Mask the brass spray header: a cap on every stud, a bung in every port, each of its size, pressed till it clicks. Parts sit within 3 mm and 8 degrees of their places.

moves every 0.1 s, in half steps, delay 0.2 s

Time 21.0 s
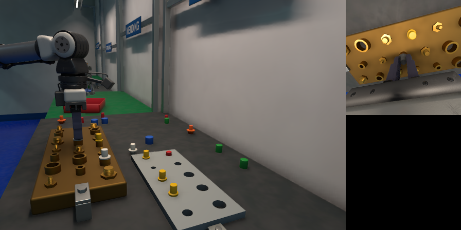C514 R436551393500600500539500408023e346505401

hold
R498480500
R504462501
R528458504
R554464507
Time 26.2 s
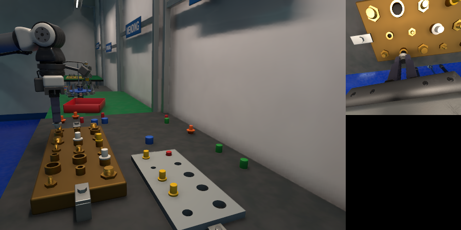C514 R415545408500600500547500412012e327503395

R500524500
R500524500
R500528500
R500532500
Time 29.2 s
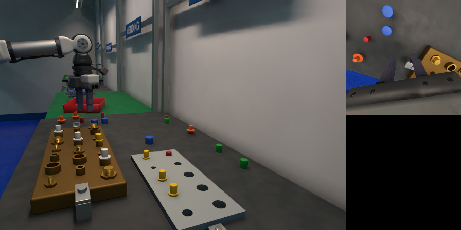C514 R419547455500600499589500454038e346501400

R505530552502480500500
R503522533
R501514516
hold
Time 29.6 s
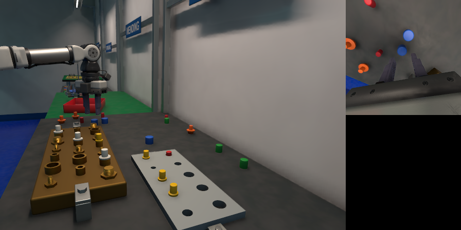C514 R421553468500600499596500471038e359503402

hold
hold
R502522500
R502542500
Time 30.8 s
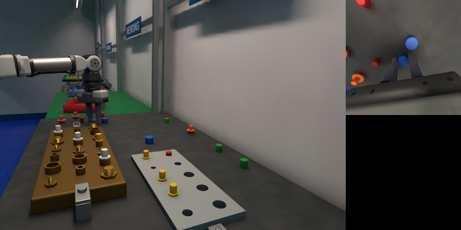C514 R421562470500600500596500471025e361508402

hold
R500482500
R501462496500504500500
R500450471500514500500
R499448445500526500500
R500448422500532500500
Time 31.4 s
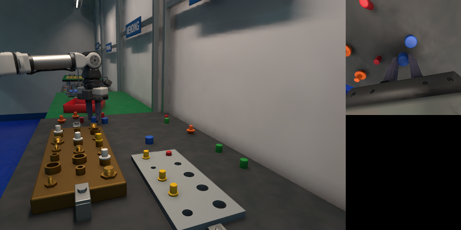C514 R421558470500600500596500470025e361506402

R499454408498534500500
R499462400498534500500e442494492
R500468394498532500500
R500476394500532500500
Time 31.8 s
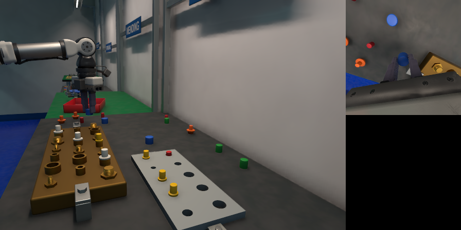C514 R421547454500600501587500450025e348501401

R500480392500534502500
R501486390498534502500
R500490392498532500500e471484490
R500498392498532500500e472468486
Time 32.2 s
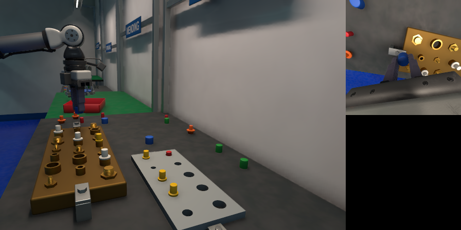C514 R421542431500600501572501430025e338500399

R500506392498534500500
R500516404498534500500
R500524420498530500500
R499526445498518502500
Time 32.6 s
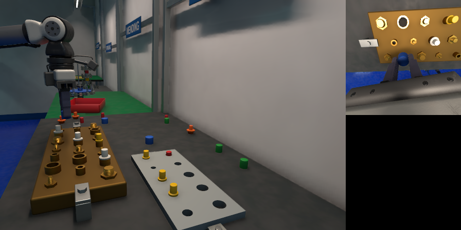C514 R421541411500600501555501417025e332496396

R501524467
R501516484498502500500
hold
hold
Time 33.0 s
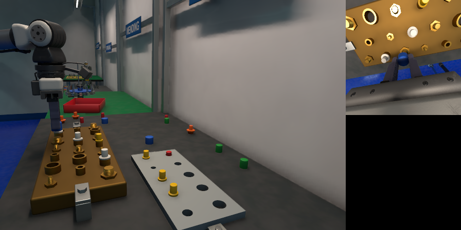C514 R421546395500600500540500408025e331498396

hold
R500508500
R500518498
R500522498
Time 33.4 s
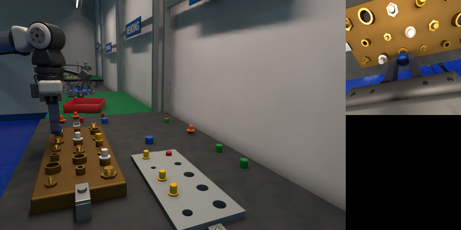C514 R421547394500600500539500408025e331499396

R500524500
R500526500
R500528500
R500524498
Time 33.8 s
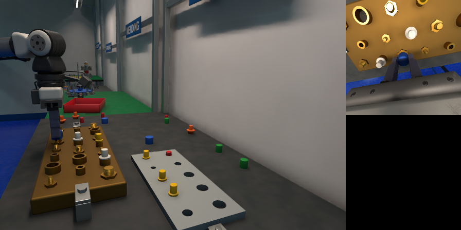C514 R421552394500600500539500408025e331501396

R500526498
R500528498
hold
hold
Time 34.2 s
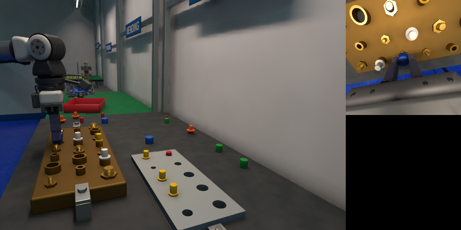C514 R421553394501600501539500408025e331502397

R500514498498500502514
R500502498
R500500498
hold
R500498500
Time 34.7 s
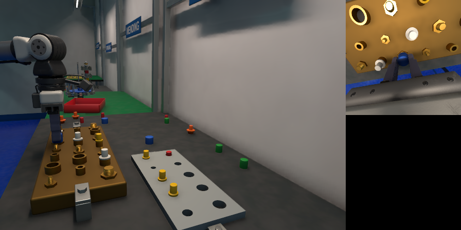C514 R421553394500600500539500408025e331502396

hold
hold
hold
R500482500
R504462499500500500488
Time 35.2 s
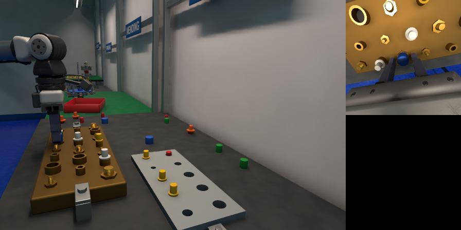C514 R421553394500600500539500408039e331502396

R531456498
R560462496
R584472497
R599480496
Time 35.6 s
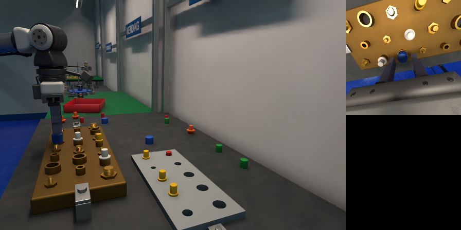C514 R424546394500600500539500408033e334499397

R607488496
R607496496
R607502496
R607506496
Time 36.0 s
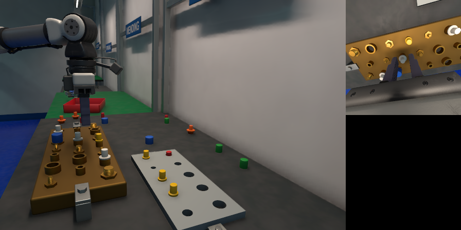C514 R444541393500600500539500408027e355494400

R608512494
R605518496
R605524498
R601530497
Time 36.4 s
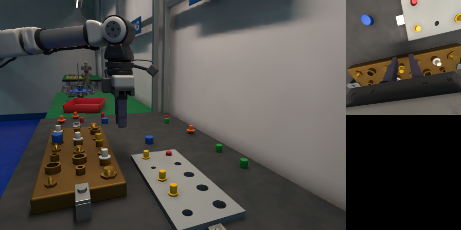C514 R465542393500600500539500408027e378494399

R589536496
R572538499
R549534500
R531528500
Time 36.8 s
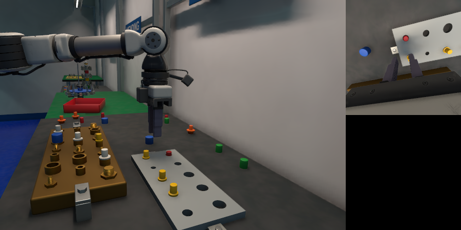C514 R487547391500600500539500408027e399498393

R514516501
R504506501
hold
hold
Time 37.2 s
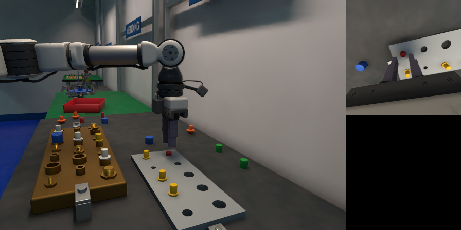C514 R497554391500600500539500408027e407501389

R498522500
R498542500
R498536502
R500516500500500500473
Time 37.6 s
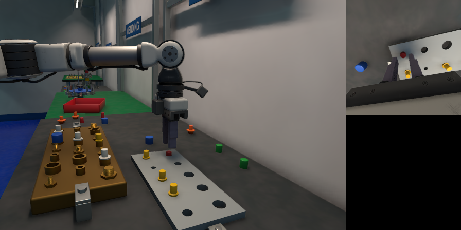C514 R497556391500600500539500408027e406501389

R500504500
R500502500
R500502500
hold
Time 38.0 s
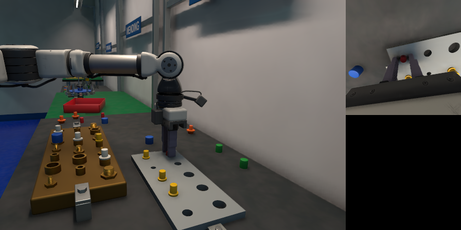C514 R497561391500600500539500408027e406504390

hold
hold
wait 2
R500482500
R497460497
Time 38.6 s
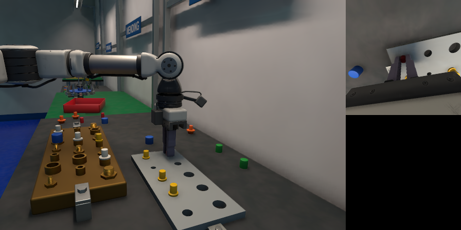C514 R497561391500600500539500408013e406504390

R483446484
R467442471
R450442455
R437448442
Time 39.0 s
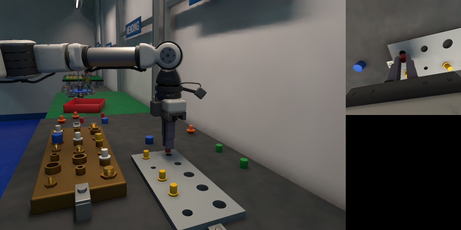C514 R496555391500600500539500408013e405500390

R428460434
R427470431
R425478429
R423484429
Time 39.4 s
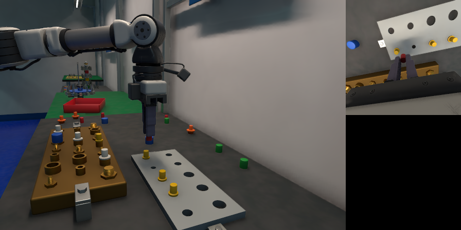C514 R482543378501600501539500408013e393494394

R423492429
R423498429
R424504427
R425512429
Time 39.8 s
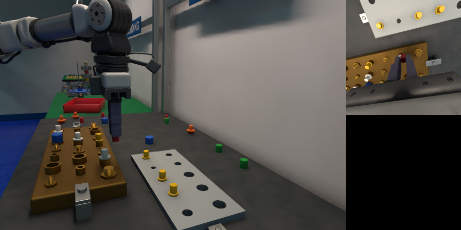C514 R466539363501600501539500408013e382490397

R432518436
R444524447
R461524463
R476522477
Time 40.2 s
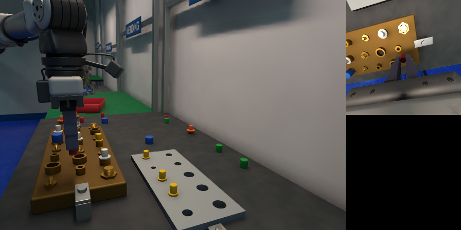C514 R450541348501600501539500408013e375490399

R490512490
R497504495
hold
hold
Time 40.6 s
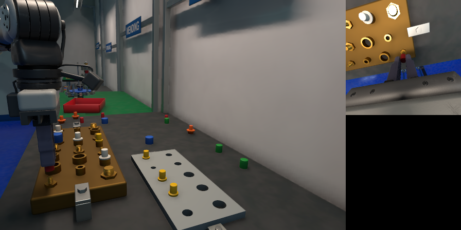C514 R444545342500600500539500408013e374491399

R500510500
R500518500
R500522498
R500524498
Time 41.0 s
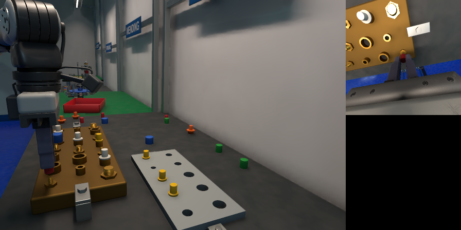C514 R444547342500600500539500408013e374491399

R500526500
R500526500
R500522500
R500528498
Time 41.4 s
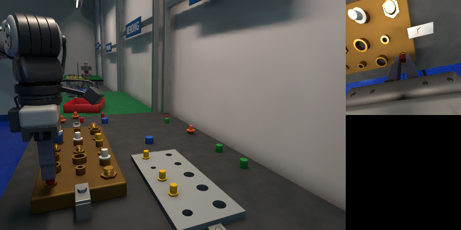C514 R444552342500600500539500408013e374494400

hold
hold
hold
R500514500497500503513
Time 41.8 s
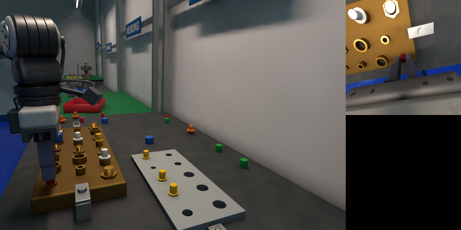C514 R444552342501600501540500408013e374494400

R500504500
R500500500
R500500498500500500500
hold
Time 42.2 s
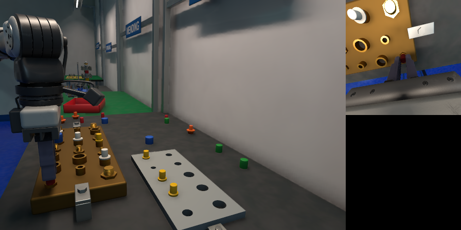C514 R444552342500600500540500408013e374494400

hold
hold
hold
R500480502
R506464501
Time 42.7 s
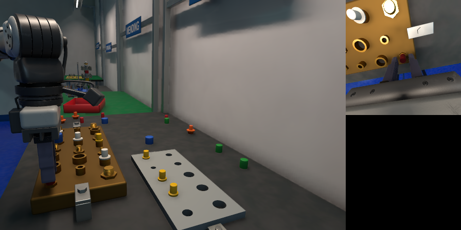C514 R444552341500600500540500408026e374494400

R533464501
R567476504
R593488505
R603496505
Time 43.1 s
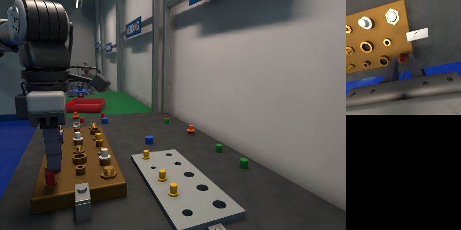C514 R449545342500600500540500408026e377491399

R607500506
R609506507
R609512507
R605516506
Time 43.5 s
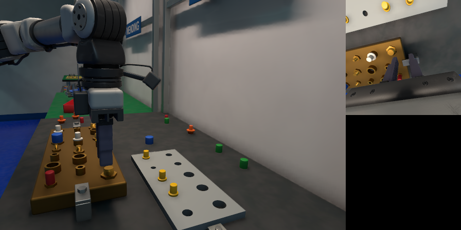C514 R471544343499600500540500408026e394491394

R595520506
R579524504
R556524504
R538520504
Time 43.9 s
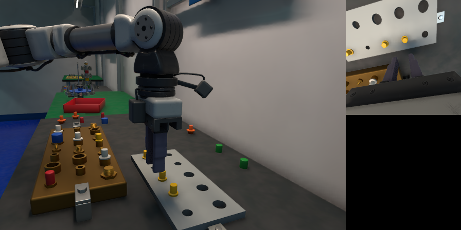C514 R493548344499600500540500408026e411494385

R518512502
hold
hold
hold
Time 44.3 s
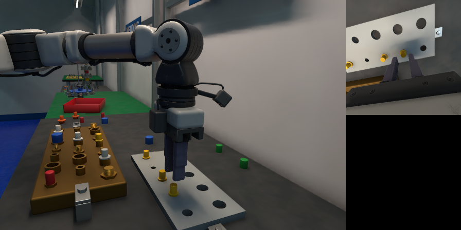C514 R500551345500600500540500408026e417496381

R500524500
R500546500
R500540500
R500520500500500500474
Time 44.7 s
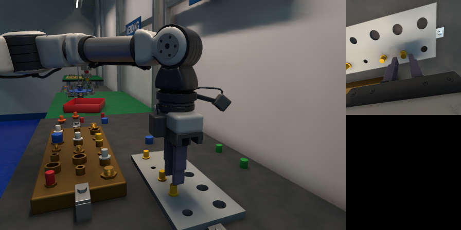C514 R499555345500600500540500408026e417497382

R500510500
hold
hold
hold
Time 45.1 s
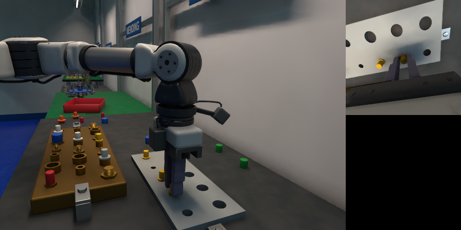C514 R499560345500600500540500408014e417500382

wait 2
R500480500
R496460499
R477450503
R455450509
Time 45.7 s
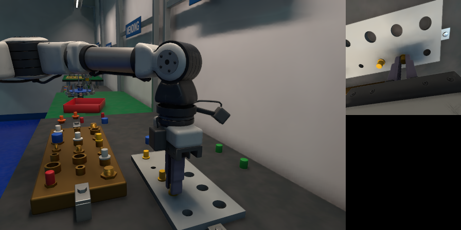C514 R500558345500600500540500408012e417499382

R434454515
R419462516
R411472516
R406480517
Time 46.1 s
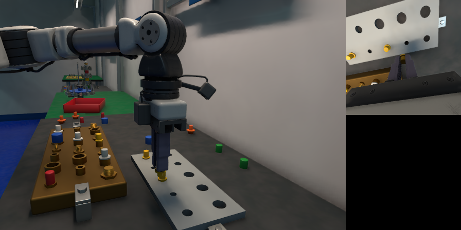C514 R491547347500600500540500408012e409493386

R404488517
R406494517
R415502515
R428510513
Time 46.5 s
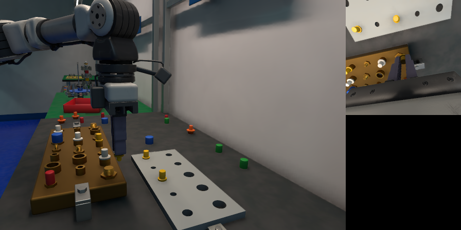C514 R471543350500600500540500408012e392490394

R449512510
R468512507
R483508503
hold
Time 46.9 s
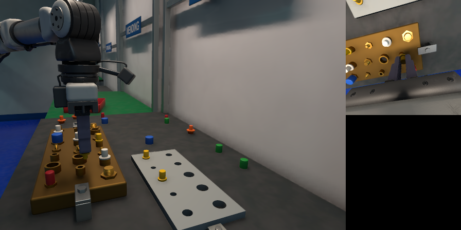C514 R455544353500600500540500408012e377491399

hold
hold
R500510500
R500518500
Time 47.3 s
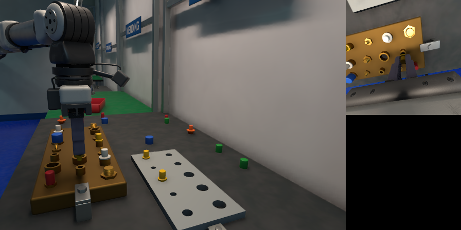C514 R453545353500600500540500408012e375492399

R500522500
R500524502
R500524502
R500526500
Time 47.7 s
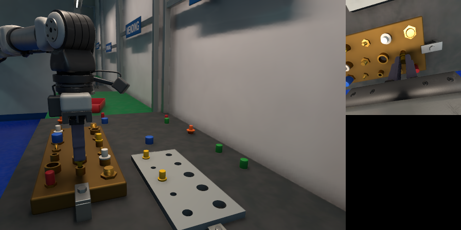C514 R453548353500600500540500408012e375493399

R500530500500500500500
R500532500
R500528500
hold
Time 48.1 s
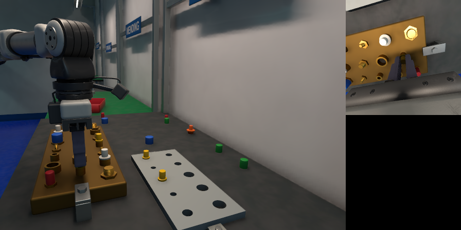C514 R453551353501600500540500408012e375495400

hold
R500514500500500502514
R500504500
R500500500
hold
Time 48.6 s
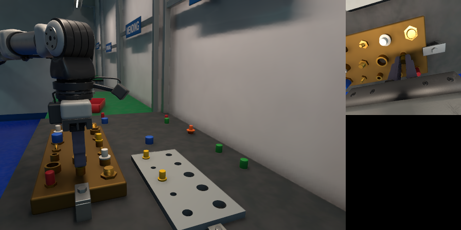C514 R453551353500600500540500408012e375495400

hold
hold
hold
hold
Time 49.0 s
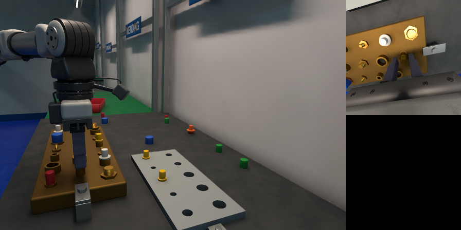C514 R453551353500600500540500408026e375495400

R500482500
R504462501
R530458504
R560468507
R586484508
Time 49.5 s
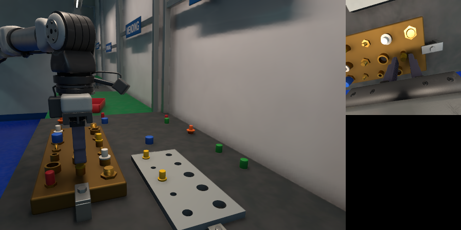C514 R453547353500600500540500408026e375493399

R600498511
R603512514
R599522513
R588530510
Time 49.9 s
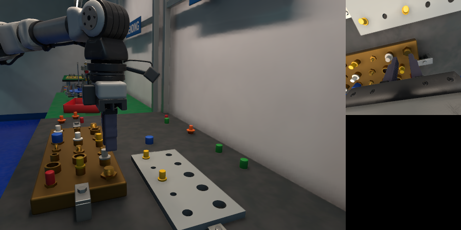C514 R470543355499600500540500408026e390491395

R574532509
R552530507
R532524505
R516514501
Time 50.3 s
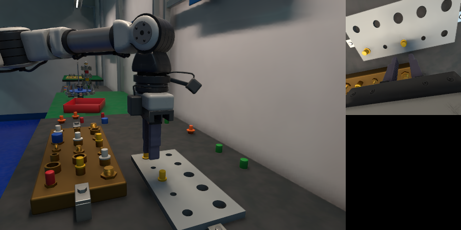C514 R489548358499600500540500408026e405495389

R504506501
hold
hold
R500524500
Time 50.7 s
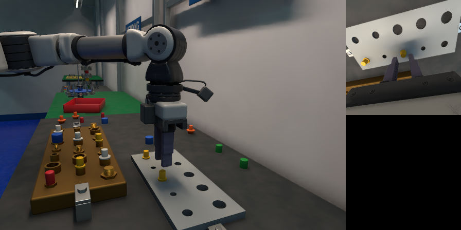C514 R494552358500600500540500408026e408497387

R500546500
R500540500
R500520500498500500474
R498508500
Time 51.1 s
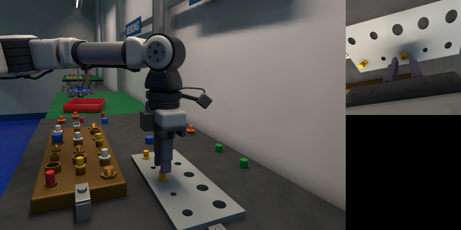C514 R494557358500600500540501408026e408499388

R500504500
R500502500
hold
hold
